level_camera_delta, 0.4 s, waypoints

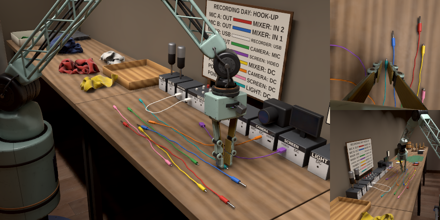R 214 657 1093, 4 99 -9, -90 0 -44, 23. Base. Camera 686, 0 40 92, 100 -1 0

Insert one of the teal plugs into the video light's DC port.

R500504500500500500500 B500500501
